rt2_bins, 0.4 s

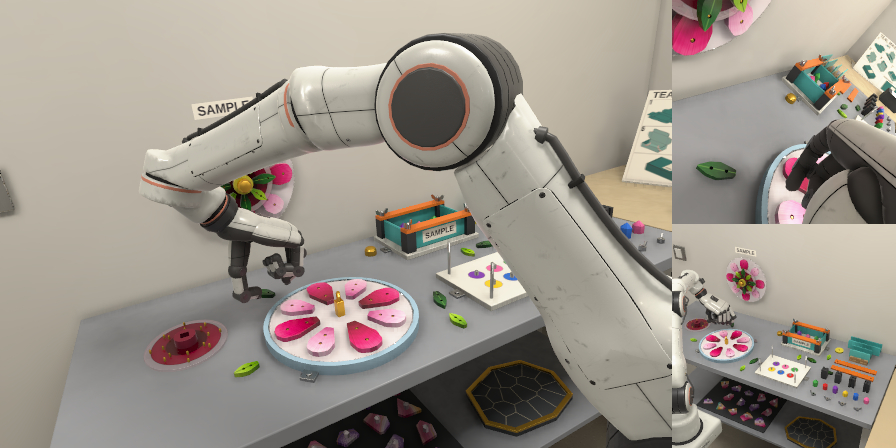R 626 212 52, 1 0 -100, 30 -96 0, 28, tips 23 32 155, 23 100 156, 9 63 101, -14 58 89, -31 56 79. Base. Camera -64 338 426, 88 -34 -34, -39 -91 -11

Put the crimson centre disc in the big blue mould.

0 125 210 126 127 129 138 204 128 128 128 128 128 128 128 127 129 128 128 130 128 128 131 128 128 128
